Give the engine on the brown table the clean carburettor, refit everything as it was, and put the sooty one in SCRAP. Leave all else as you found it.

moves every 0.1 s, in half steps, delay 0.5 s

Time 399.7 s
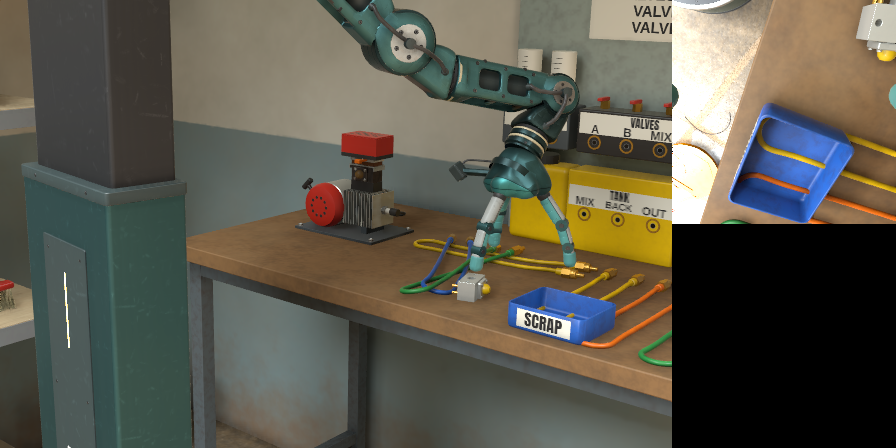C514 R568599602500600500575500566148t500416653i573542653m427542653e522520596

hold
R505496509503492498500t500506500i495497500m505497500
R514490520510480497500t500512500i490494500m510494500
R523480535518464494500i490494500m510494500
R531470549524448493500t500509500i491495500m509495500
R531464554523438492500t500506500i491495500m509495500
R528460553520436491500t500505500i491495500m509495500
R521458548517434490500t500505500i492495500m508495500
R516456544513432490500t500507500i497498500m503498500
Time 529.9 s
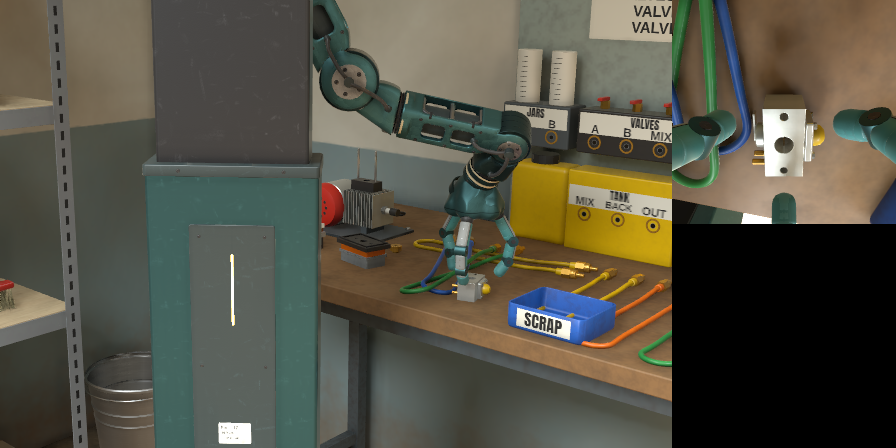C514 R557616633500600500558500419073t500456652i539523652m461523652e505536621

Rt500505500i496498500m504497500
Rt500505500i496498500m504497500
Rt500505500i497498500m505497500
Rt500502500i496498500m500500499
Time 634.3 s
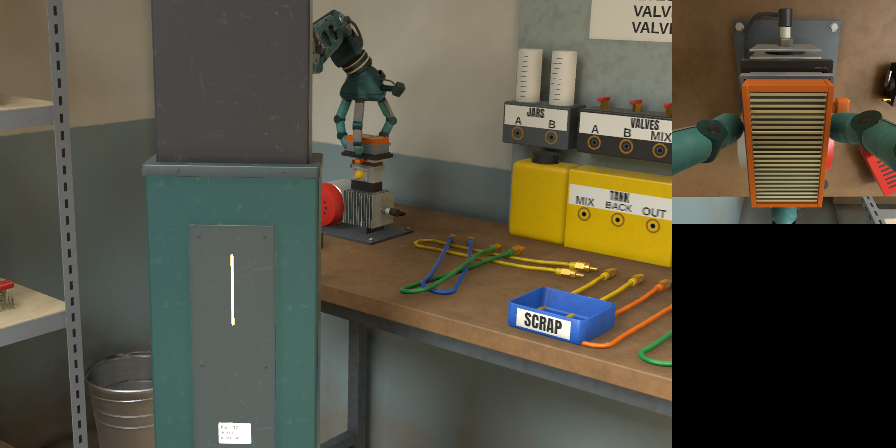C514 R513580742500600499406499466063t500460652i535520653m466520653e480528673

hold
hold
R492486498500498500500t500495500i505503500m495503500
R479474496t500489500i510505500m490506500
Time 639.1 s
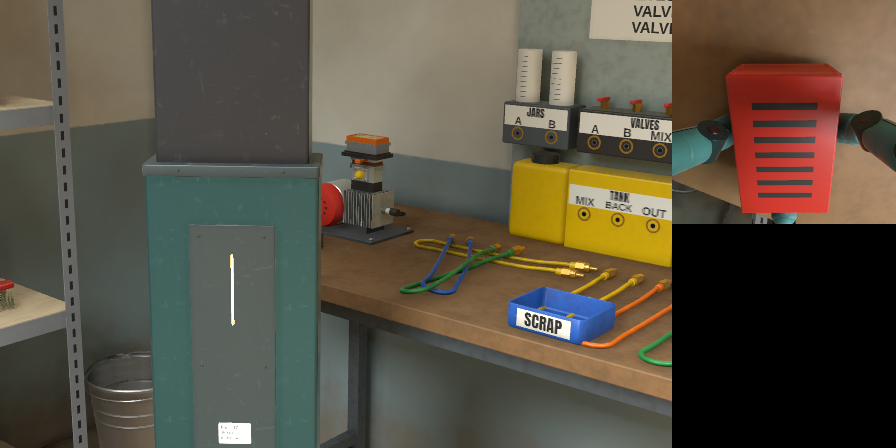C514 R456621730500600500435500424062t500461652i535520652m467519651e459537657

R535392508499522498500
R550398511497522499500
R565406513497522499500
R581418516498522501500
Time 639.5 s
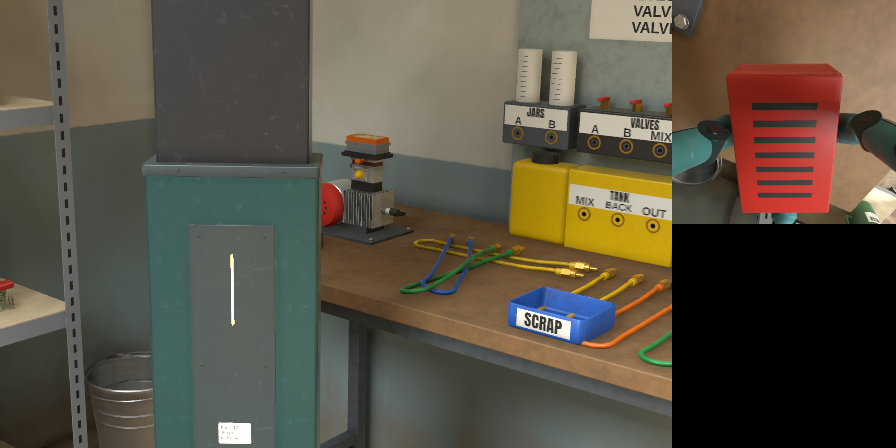C514 R456605730500600500433500426062t500461652i535520652m467519651e460539653

R591430517500522500500i470482487
R600446517499522498500
R606460520499522498500i471481487
R609474521499522498500i471481487m528484489
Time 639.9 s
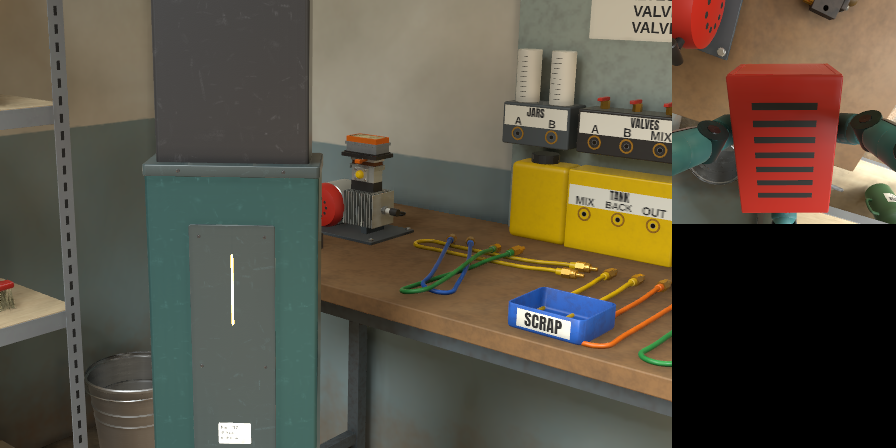C514 R464582731500600501422500437062t500461652i535520652m467519651e461538656

R610482522500520500500i471481487
R605492518500516500500i471481487
R594500515500512500500i471481487
R562516511501506497500i471481487
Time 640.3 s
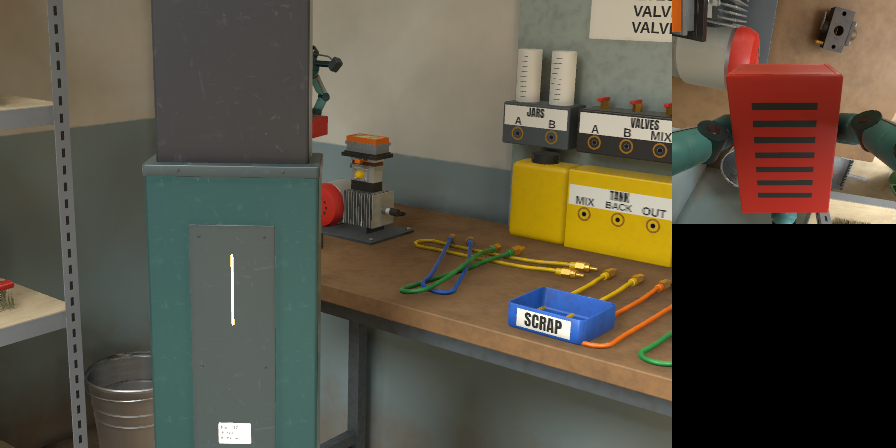C514 R482567735500600501413500450062t500461652i535520652m467519651e467534665

R532528507i471481487
R508522502i471481487
R500508500i471481487
Ri471481487
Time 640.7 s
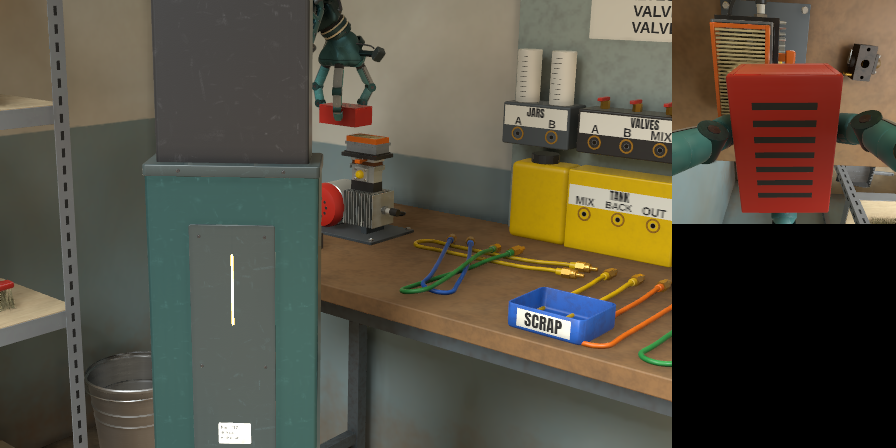C514 R505563739499600500407499463062t500461652i535520652m467519652e477529672

R500500500i471481487
R502502499i471481487
R500518500500502500500i471481487
R501534502i471481487
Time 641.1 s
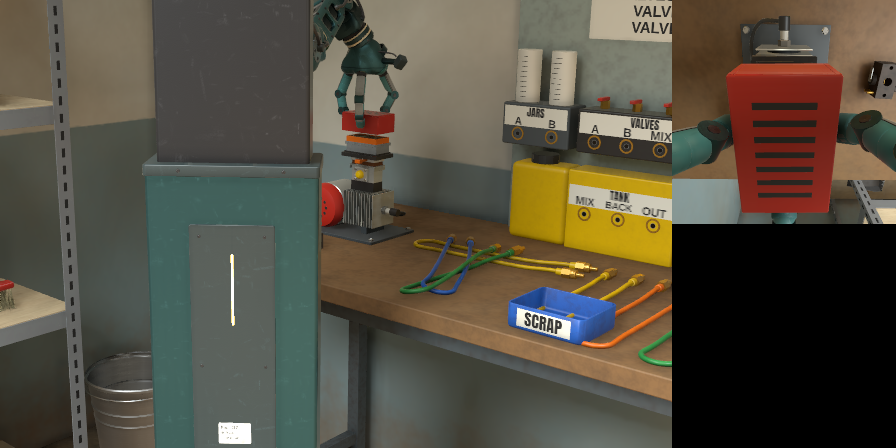C514 R514567741500600500406500466062t500461652i535520652m467519652e480527673

R499544503i471480487
R500542500499502498500i471480487
R499532498i471480487
R500520500500500500500i471480487
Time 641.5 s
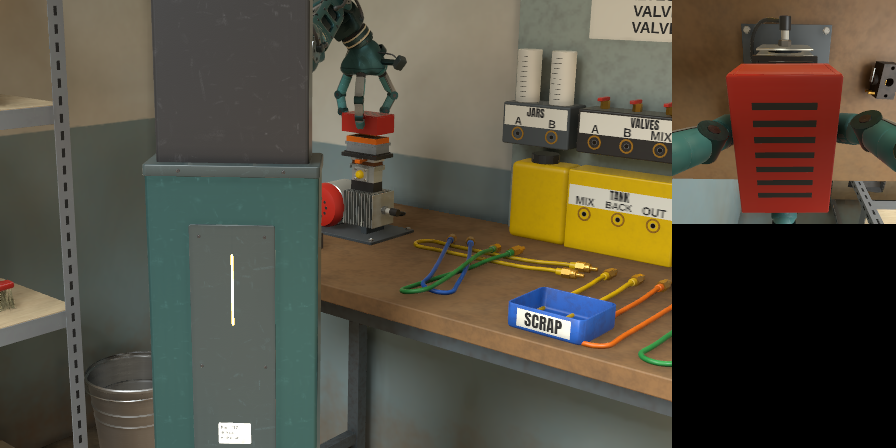C514 R514568741500600500406500466062t500461652i535520652m467519652e480527673

Ri471480487
R500502500i471480487
Ri471480487
Ri471480487
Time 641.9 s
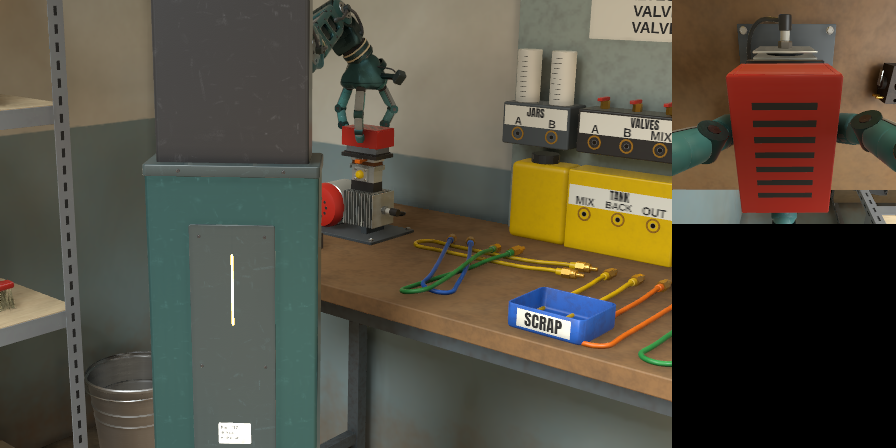C514 R514576741501600499406500467062t500461652i535520652m467519652e480528672

Ri471480487
R500508500i471480487
R500514500i471480487
R500518500i471480487
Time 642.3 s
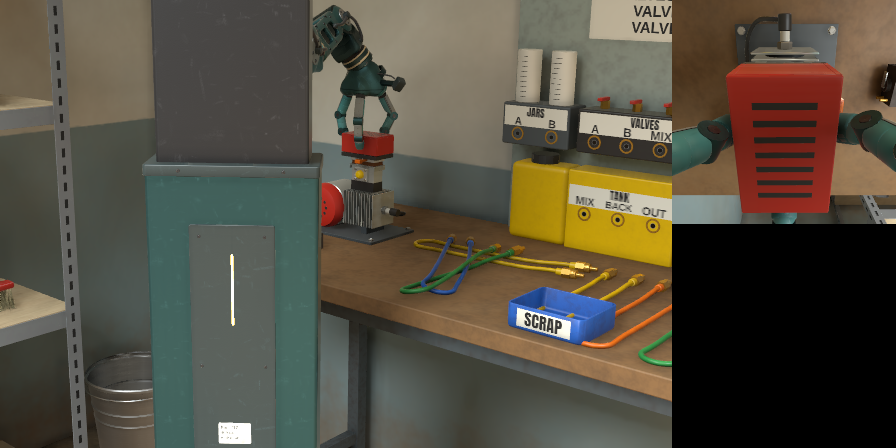C514 R514578741501600500406500467062t500461652i535520652m467519652e480528672

R500524500i471480487
R500530500i472480487
R500532500m528484488
R502532499
R502528499
R502518496
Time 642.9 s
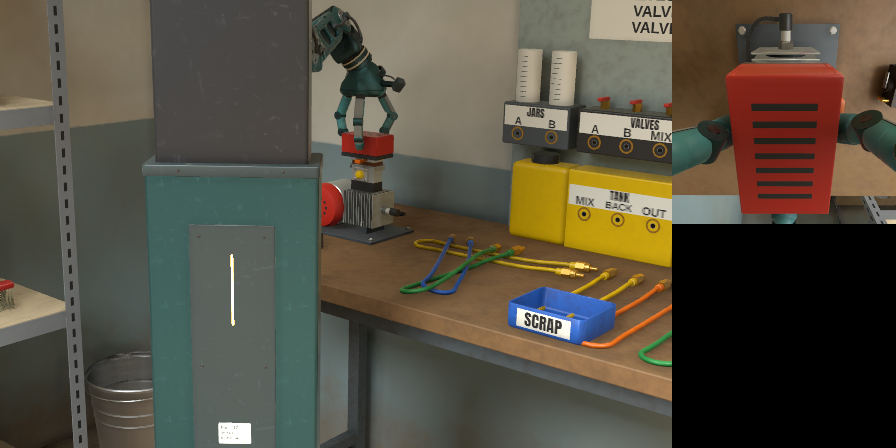C514 R514579741501600500406501467062t500461652i535520652m467519651e480528672

R502508496
R502498496
R502490496
R502488496
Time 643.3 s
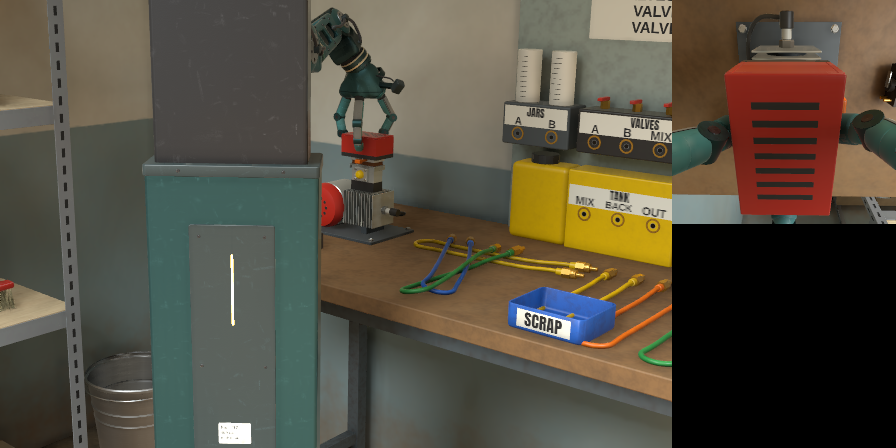C514 R513579742501600501406501467060t500462651i535520651m468518650e480528673

hold
hold
R502494496t500512497i484491496m514492496
R503498498t500501500i500500501m501500500
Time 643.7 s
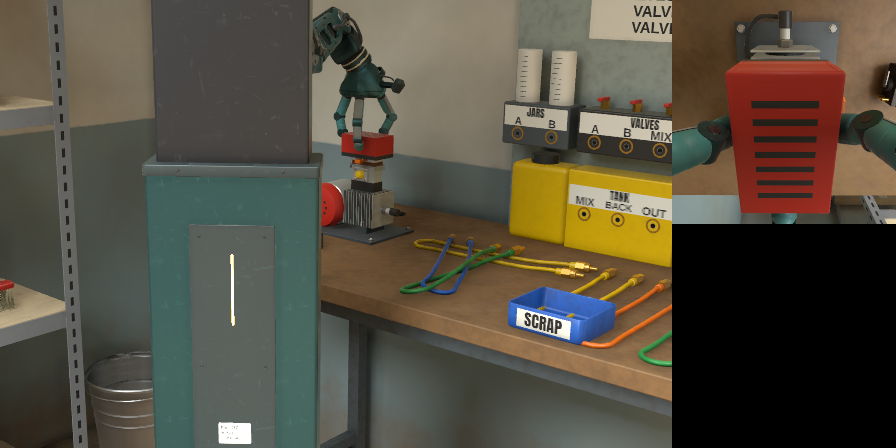C514 R513579742500600500406500467061t500461651i535520651m468518650e480528672

R502500496t500499500i501500500m499500500
R502498496t500499500i501501500m499501500
R503488498t500499500i501501500m499501500
R503476498t500498500i502501500m499501500
R502462499t500497500i503502500m498501500
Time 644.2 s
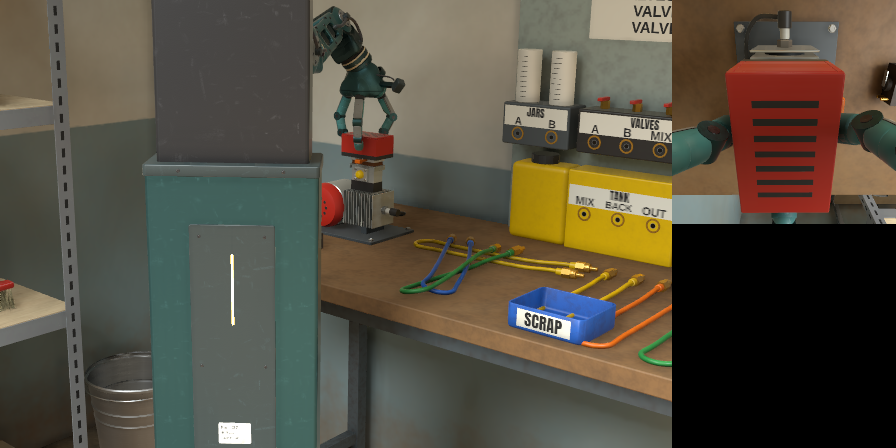C514 R513579741500600500406500467061t500461651i535520652m468519651e480528672

R498456497i503502499
R490450490500498500500i501501499
R478452478500496500500t500499500m498501500
R460472454500490500500t500499500i500500501
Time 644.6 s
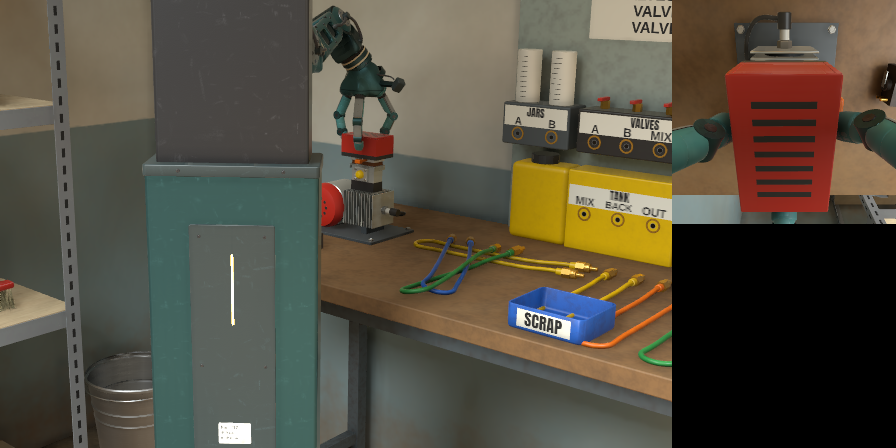C514 R513579741500600500406500467066t500459652i537521652m465520651e480528672

R442496432498484501500t500498500m497502501
R434516421498480501500
R431530420498478501500
R437548426498476501500
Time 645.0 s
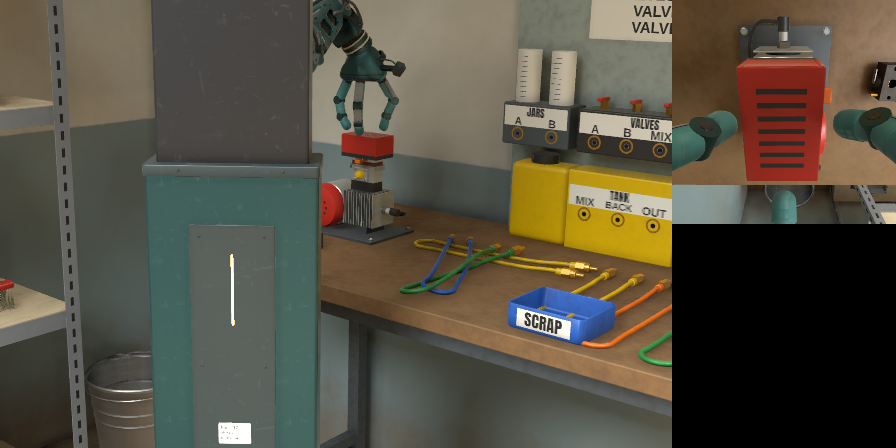C514 R513571741501600500406501467072t500456652i540523652m463521651e480528673

R443564433500476500500
R453580446501476502500
R462592455499476503500
R471600466499476503500
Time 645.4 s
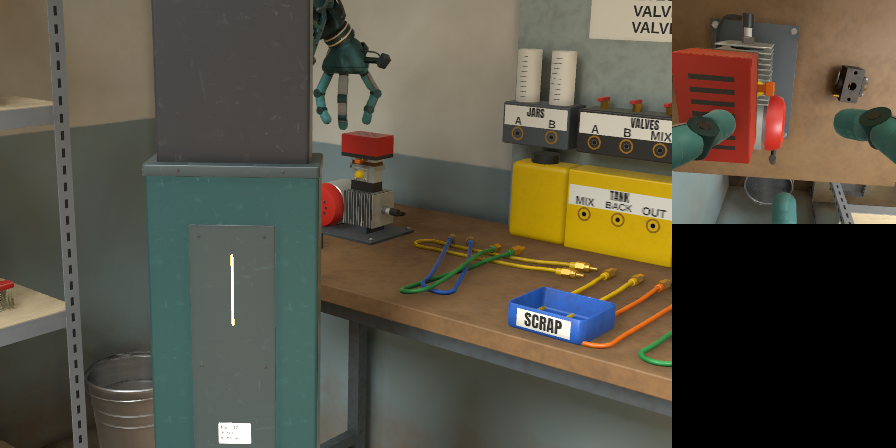C514 R502567728501600500410501457075t500454652i540523653m461523652e474536661

R478604474500478500500
R486606483500480500500
R490602490501484502500
R495580496503490501500
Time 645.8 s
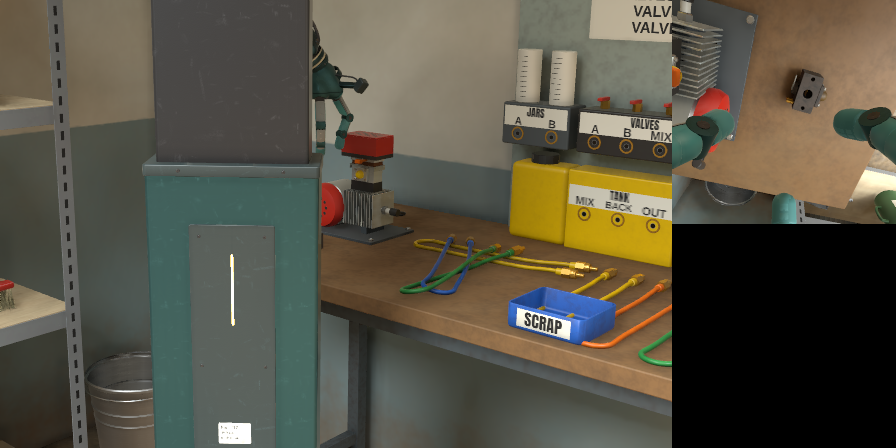C514 R490579714501600500418501442076t500454652i540523653m460523652e469543641

R499556498
R500528500
R500510500500500500500
R500500500
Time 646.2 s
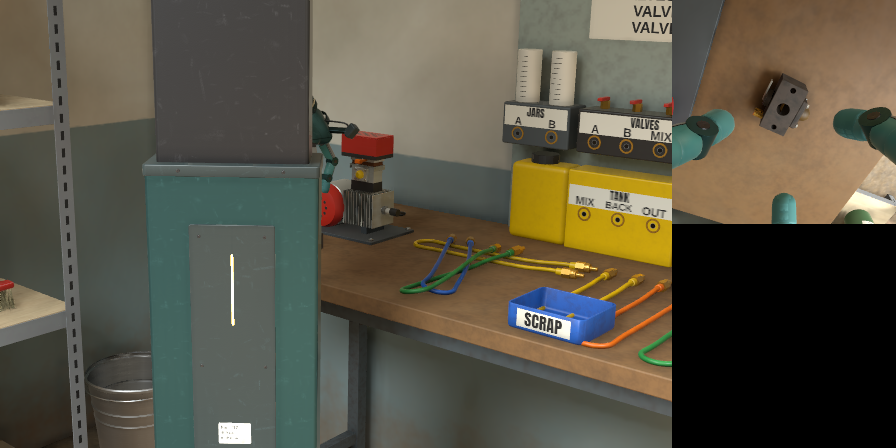C514 R485601708500600499429500430076t500454652i540523653m460523652e467545630

hold
hold
hold
R502512499t500505501i495497500m504498501
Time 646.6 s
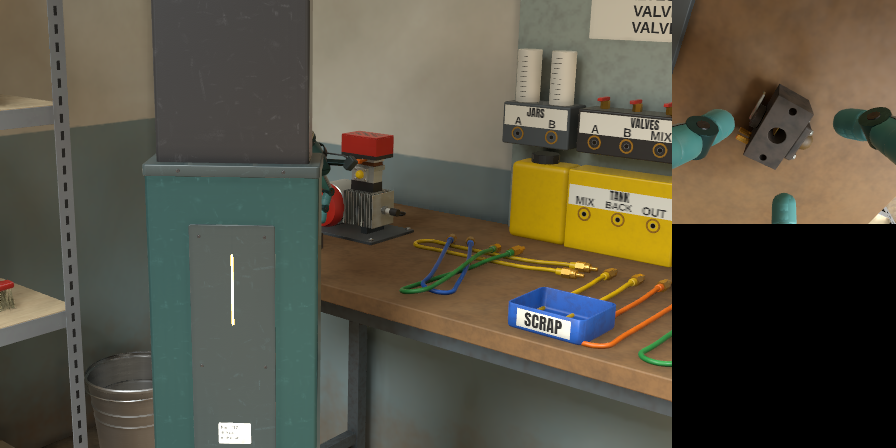C514 R485614707500600500432500426076t500454652i540523653m460523652e467545629

R502526499m504498501
R502532499m504498500
R500528500t500505500i495497500m505497500
R498518501t500506500i495497500m505497500
Rt500506500i495497500m505497500
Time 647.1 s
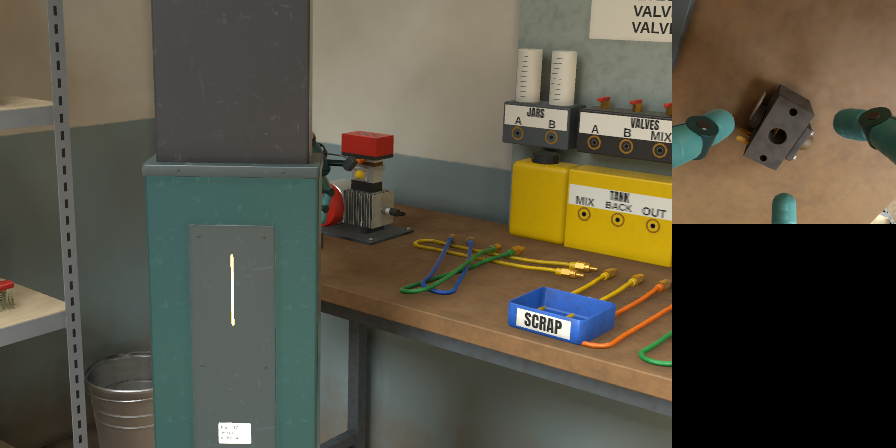C514 R485614707500600500432500426076t500454652i540523653m460523652e467545629

R500500500t500506500i495497500m505497500
Rt500500499i495497500m505497500
Ri495497500m505497500
Rt500507498i494497498m506496498
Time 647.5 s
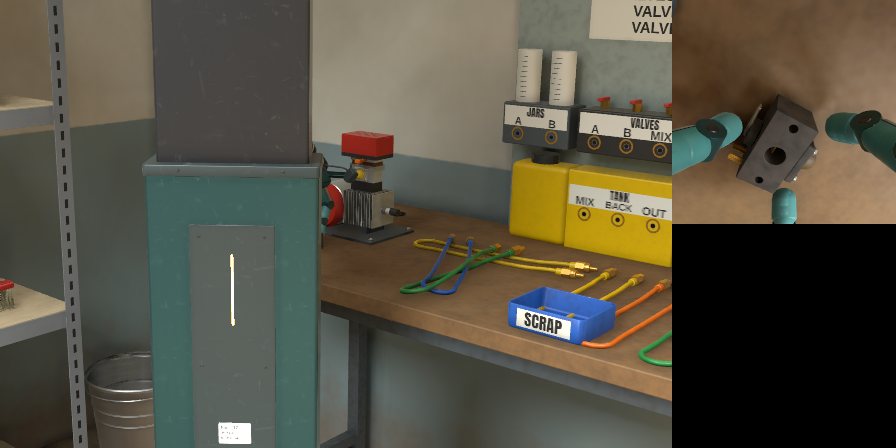C514 R485620707500600500432500426063t500460653i534520653m465520653e468545631

Rt500517495i485491493m515491493
Rt500525492i477486488m523486488
Rt500525491i476486488m523487489
Ri479487489m518489491
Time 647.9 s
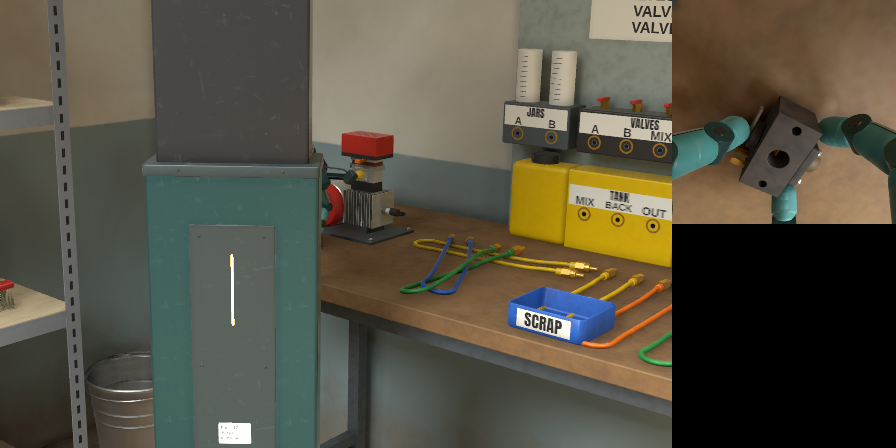C514 R485620707500600500432500426053t500464653i529517653m470517653e468545631

Rt500524491i480487489m517489492
Ri481487489m516489492
Ri481486490m516489492
Ri481486490m516489492
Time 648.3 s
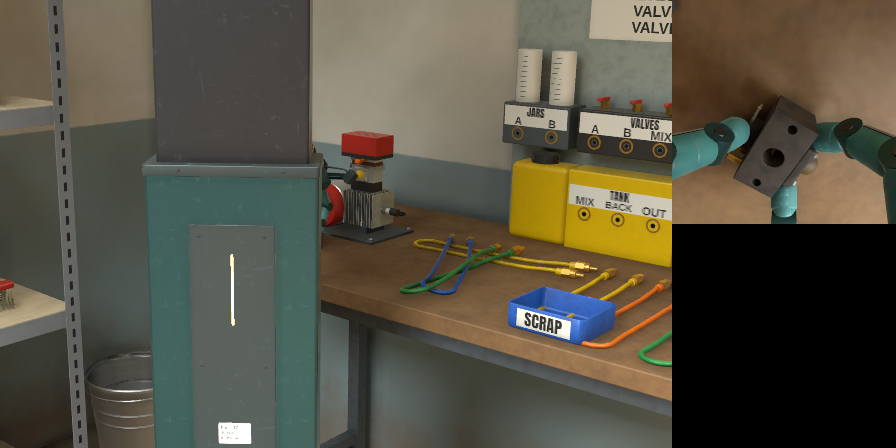C514 R485620707500600500432500426043t500465652i524514651m477513650e468545631

R500498500i481485490m516489492
R500490500i482485489m516488492
R502474499i482484489m515488492
R508448493500502500500i482484489m515488492
R519432480500506500500i482484489m515488492
R540442456500512500500i483483490m515488493
R561464433500518500500i483483490m515487493
R573484419500526500500t500525491i483483490m514487493
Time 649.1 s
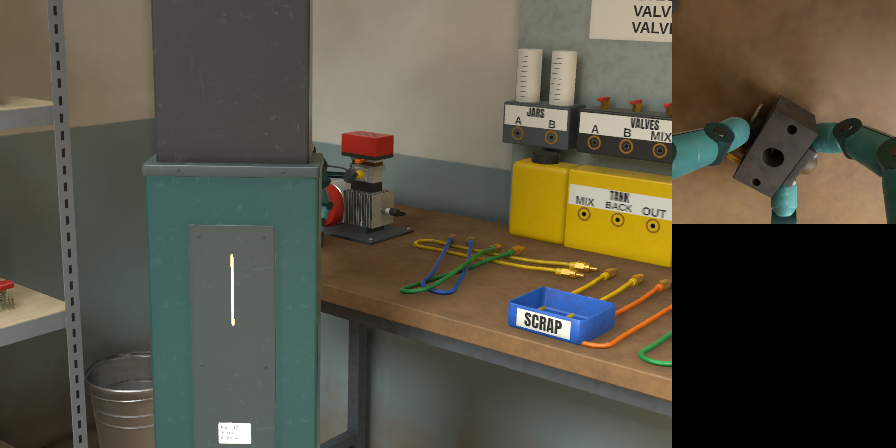C514 R485619707500600500432500426042t500465652i523514651m477513650e468545630

R576496415500534500500i483482489m514487492
R578500416497540499500i483482489m514487492
R578500416497542499500i484482489m514487492
R580502415499544498500i484482490m513487493
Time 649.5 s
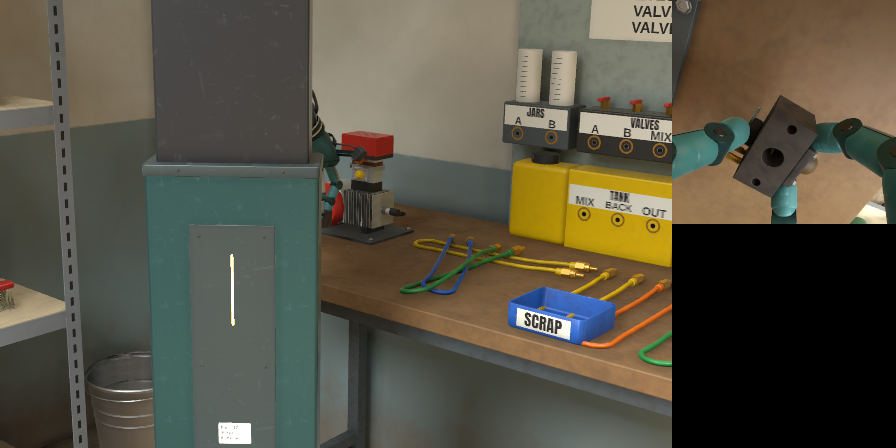C514 R491607701500600500428500431042t500465652i523514651m477513650e467545625

R579502413499544498500i484481490m513487493
R579500413499544498500i484481490m513487493
R579500413499544498500i484481489m512487493
R580500415499544498500i484481489m512487493
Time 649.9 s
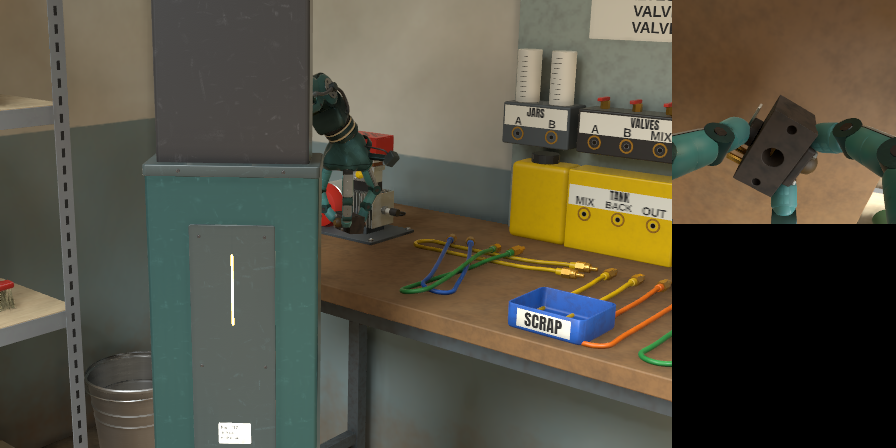C514 R507606683499600500413500451042t500465652i523513651m477513651e464545615

R580500415497544499500i485481489m512487493
R580500415497544499500i485480489m511487493
R582500414496544498500i485480489m511487493
R582500414498544497500i485480490m511487494
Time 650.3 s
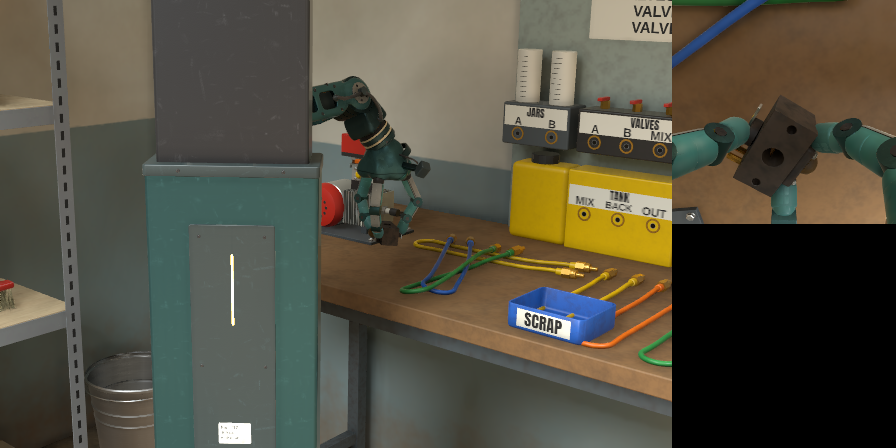C514 R523606665499600501402499481042t500465652i523513651m477513651e459544615

R582500414499544498500t500525490i485480490m510487494
R581500412497544499500i485480489m510487494
R582498414497544499500i486479489m510487494
R580498415497544499500i486479489m509487494
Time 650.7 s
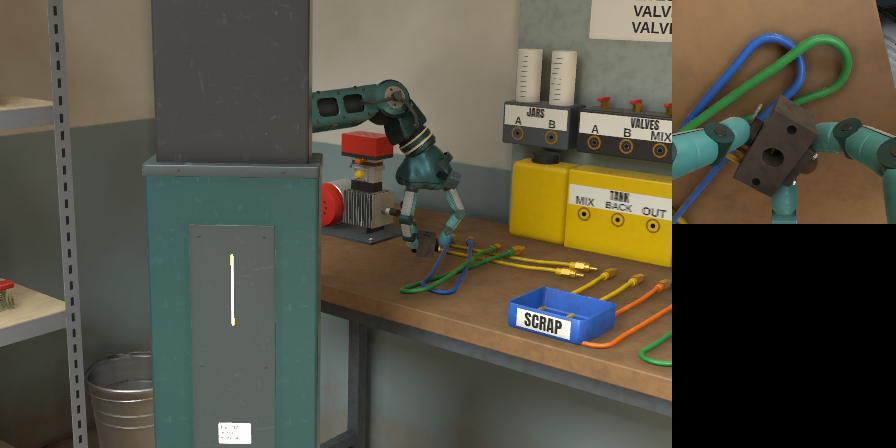C514 R539606647499600501401499512042t500465652i523513651m477513651e462545620

R582498414497544499500i486479489m509487494
R579500413499540498500i486479490m509487495
R580498415499534498500i486479490m509487495
R578498416497524499500i486479490m508487495
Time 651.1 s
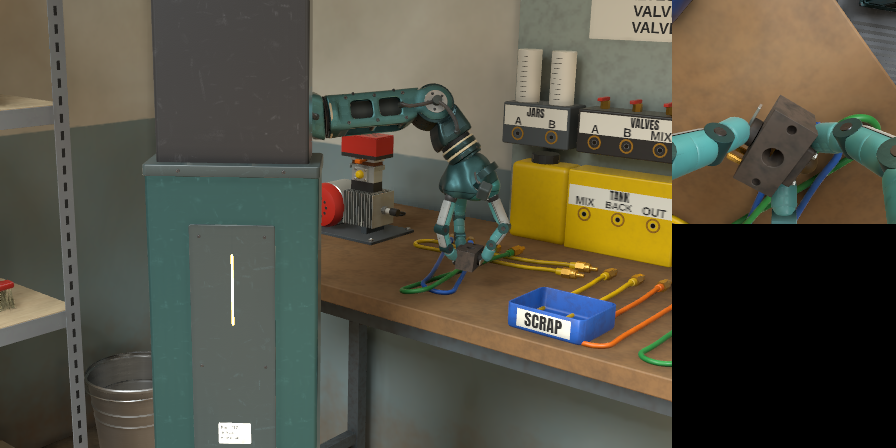C514 R556606629499600501409499543042t500465652i523513651m477513651e473545624

R576496419497516499500i486479490m508487495
R559498434499510498500i486479490m508487495
R543498454i486479490m508486495
R522498478t501525490i486480490m508486495
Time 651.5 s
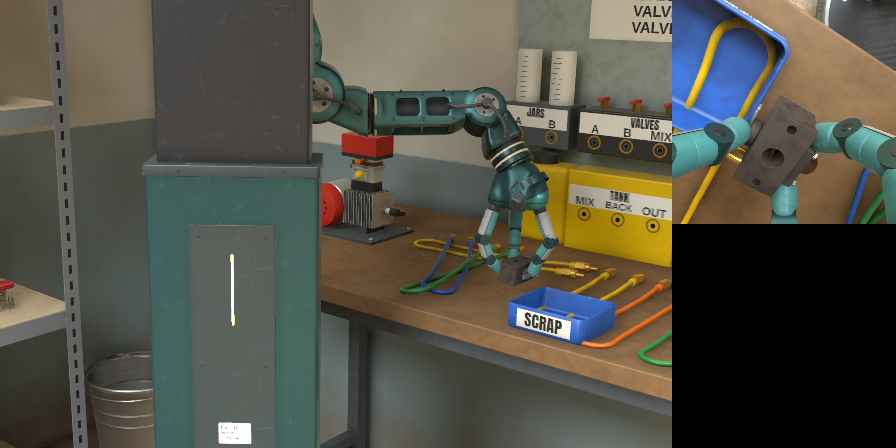C514 R572607611500600501426499567042t500465652i523513651m477513651e492541623

Rt501525490i486480490m507486495
Rt501525490i486480490m507486495
Rt501525490i486480490m507486495
R500502500t501525490i486480490m507486495
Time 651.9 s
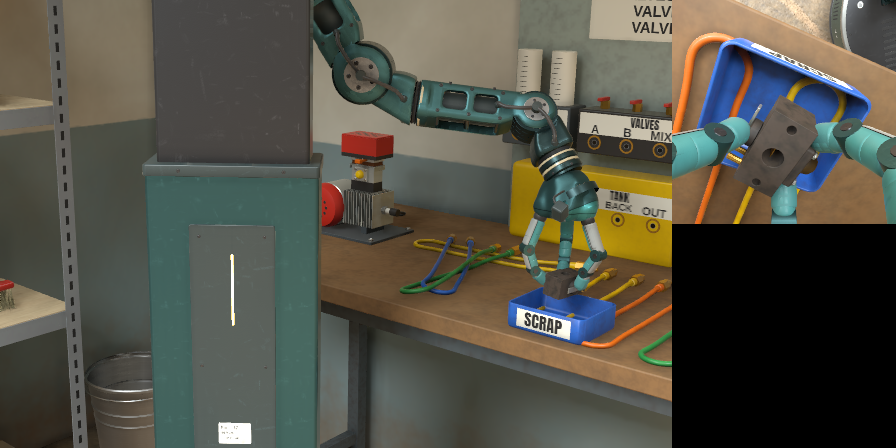C514 R586607595500600501434499575042t500465652i523513651m477513651e510533617

R499518503496500498500t501525490i486480490m507486495
R499536505493498492500t501525490i486480490m506485495
R497552506493498492500t501525490i486480490m506485495
R498554504494500494500t501525490i486480490m506485495
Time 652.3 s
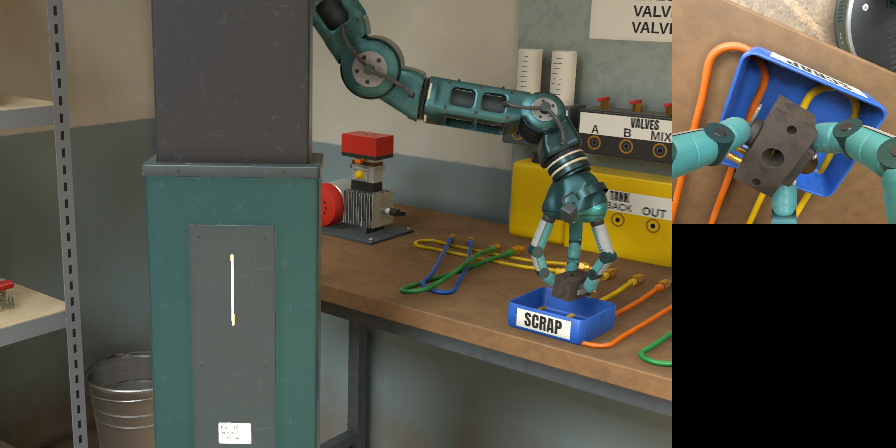C514 R588606594500600500434500575042t500465652i523513651m477513651e514531616

R500542500495500496500t501525490i486480490m506485495
R502528499t501525490i486480490m506485495
R500514500t501526490i486480490m505485495
Rt501526490i486480490m505485495
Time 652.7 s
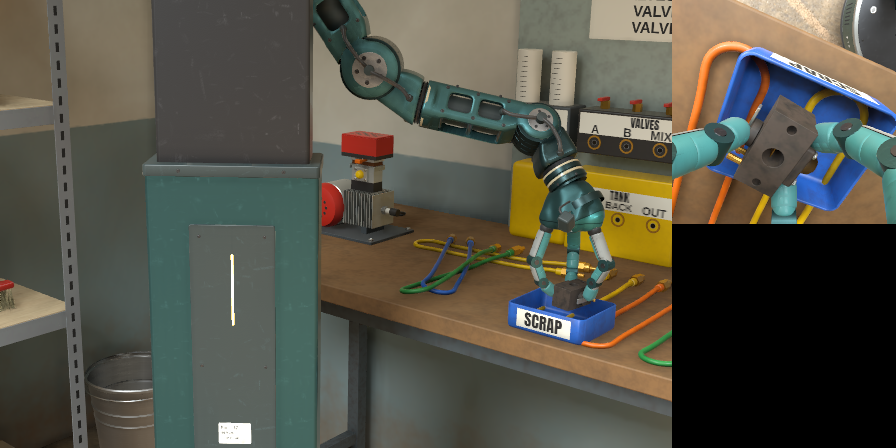C514 R588612594503600497433504574042t500465652i523514651m477513651e513531617

Rt501526490i485481490m505484495
R498502501i486481490m505484495
Rt501526490i486481491m505484496
Rt501526490i485481491m504484496
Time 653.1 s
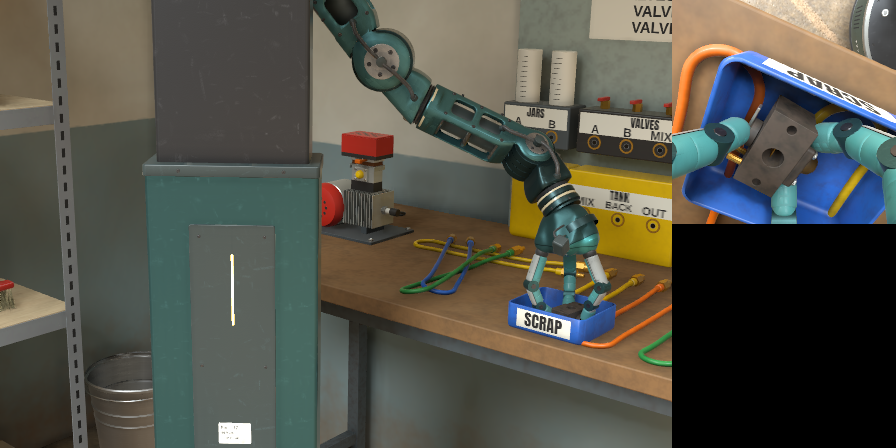C514 R588620594505600495433507574042t500465652i523514651m477513651e518528617

Rt501520493i487489493m506492497
Rt500507498i496495498m501496499
Rt500499500i501500500m499500500
Rt500499500m499501500
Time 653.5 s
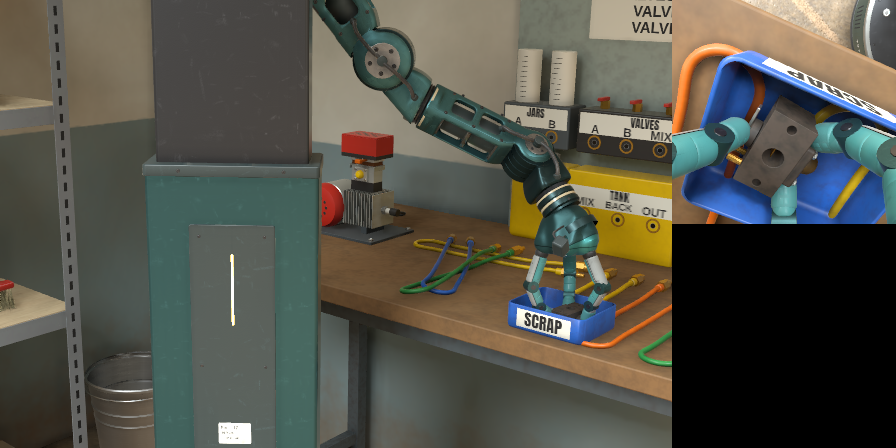C514 R588620594506600495434508574042t500465652i523514651m477513651e518528617

Rt500498500i501501500m498501500
Rt500498500i502501500m498501500
Rt500497500i503502500m497502500
Rt500497500i503502500m497502500
Rm498501500
Rt500499500i504502500m496502500
R500498500t500501500m496502501
R500486500t500502500i504502501m495503501
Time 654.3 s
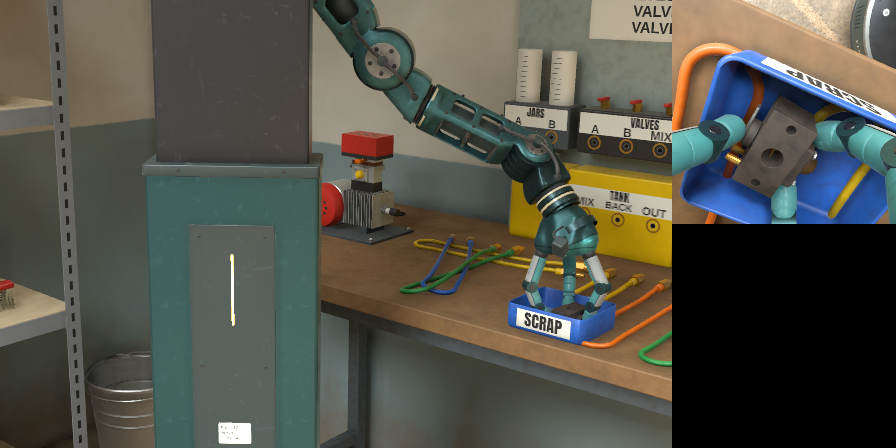C514 R588620595506600495434508574048t500462652i525515651m475515651e518528617

R500472500i504502501m495503501
R500452500t500502500i503502501m495503501
R500432500t500501500m498501500
R498414501
R498402501m500500501
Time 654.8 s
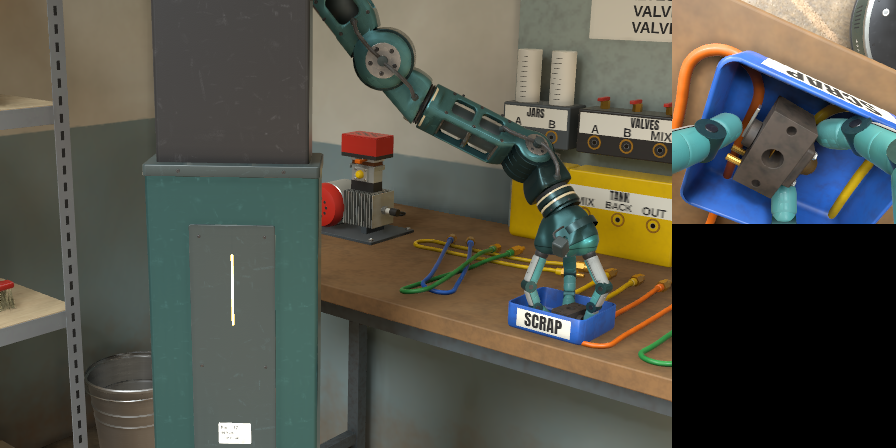C514 R588620594505600495434507574054t500460652i529517651m472516651e518528617

R494400501i501501500
R488408503
R478434506
R474462508i501500501
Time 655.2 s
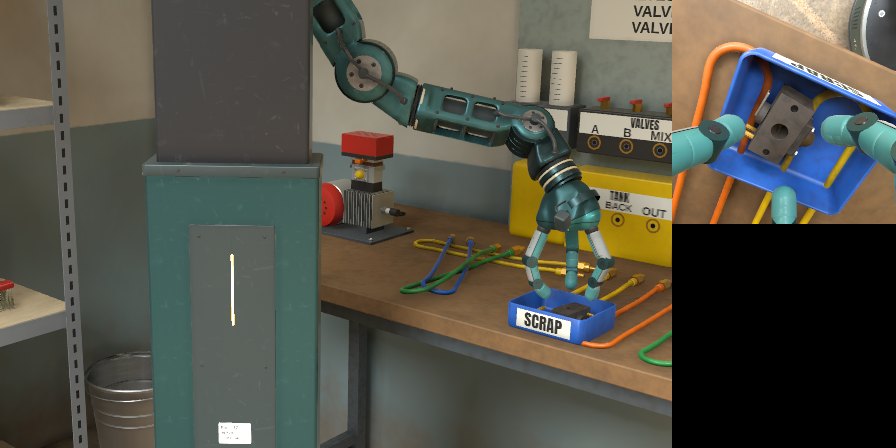C514 R588608594506600495434508574060t500462652i532519652m467519652e511532618

R481484504501500502500
R494494501
hold
hold
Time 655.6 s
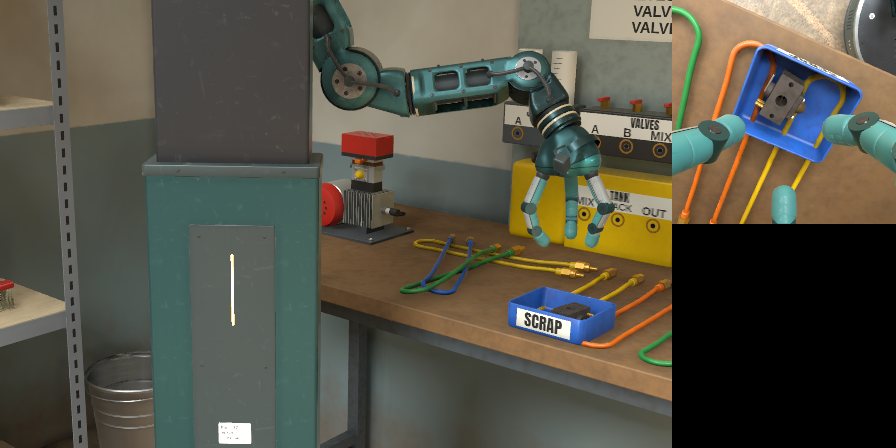C514 R586588595506600495434508574060t500462652i533519652m467519653e506535618

hold
hold
hold
hold
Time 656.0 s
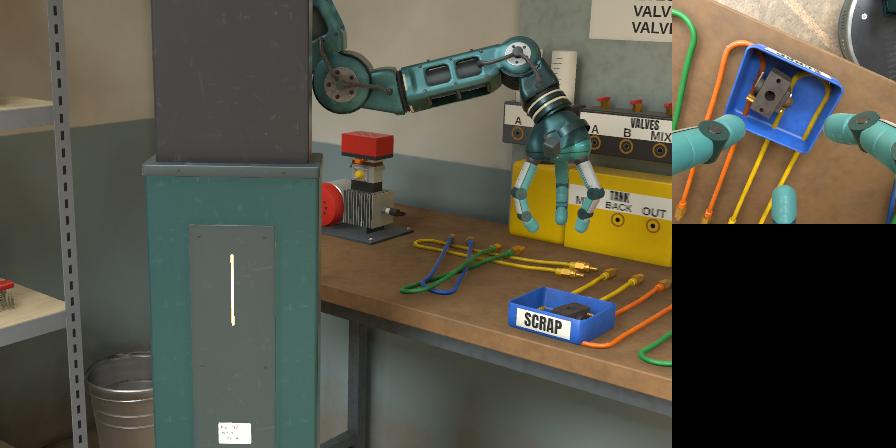C514 R583585596506600495433507574061t500462652i534520653m467519653e503537619

hold
hold
hold
hold
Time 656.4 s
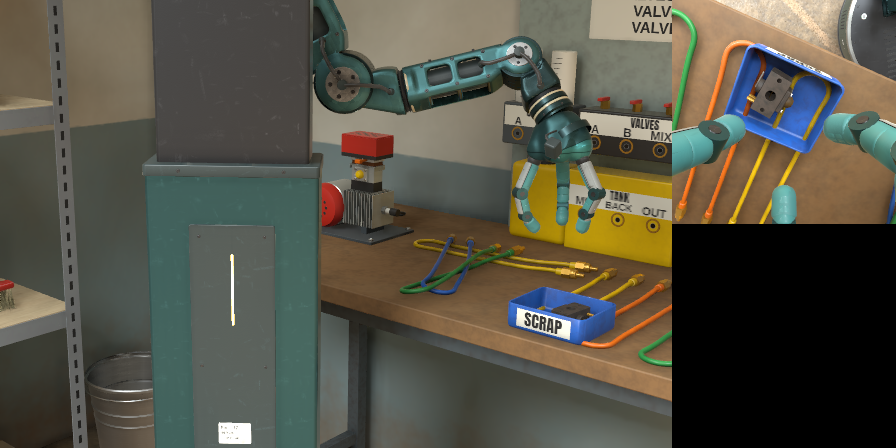C514 R583585596505600495433507574061t500462652i534520653m467519653e503537619

hold
hold
hold
hold
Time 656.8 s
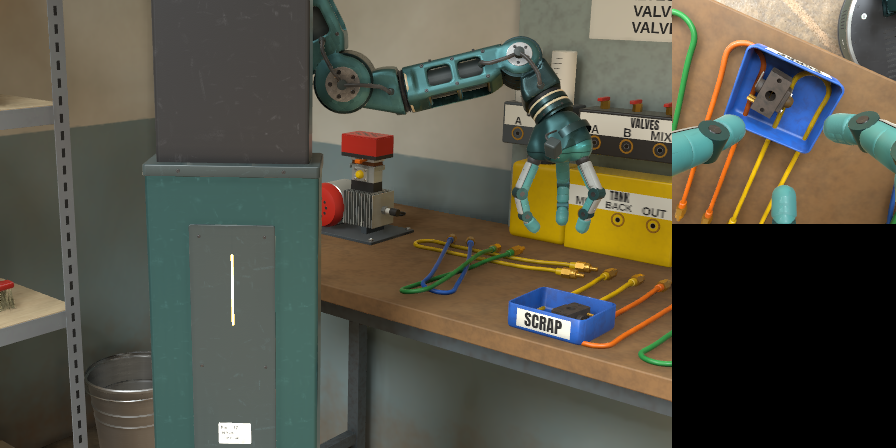C514 R583585596505600495433507574061t500462652i534520653m467519653e503537619

hold
hold
hold
hold
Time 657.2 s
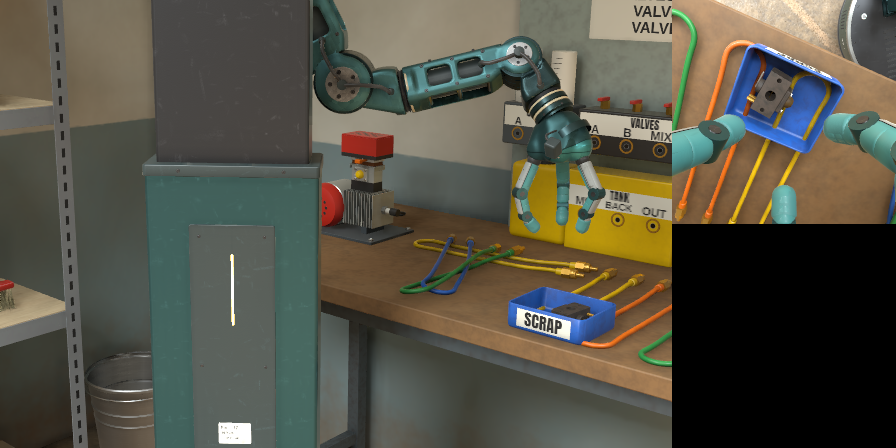C514 R583585596505600495433507574061t500462652i534520653m467519653e503537619

done
